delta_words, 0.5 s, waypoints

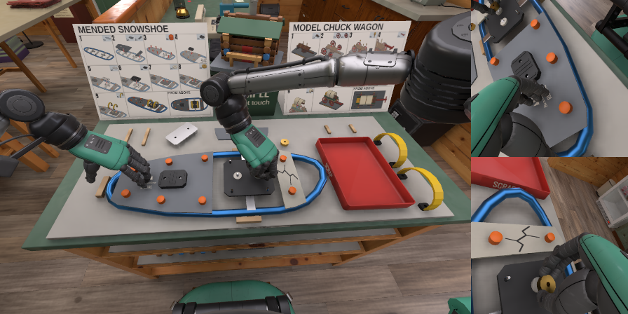R 62 388 274, 0 100 0, 80 0 -60, 17, tips 14 30 124, 24 60 125, 6 64 125, -10 42 56, -22 42 51. L -286 393 241, -23 97 -1, -97 -23 -6, 96, tips 15 12 123, 21 -106 124, 4 -107 125, -13 -107 122, -28 -104 102. Base. Head -3 43. Camera 1276, 1 78 63, 100 -1 0

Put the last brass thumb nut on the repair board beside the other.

R right 9 up 25 away 16 cw 26 close 15t502511497i499495499m500492497r500501499l500500500 L left 2 down 9 near 1 tipnear 1 tipleft 2t500500500i500500500m499496501 B500500500
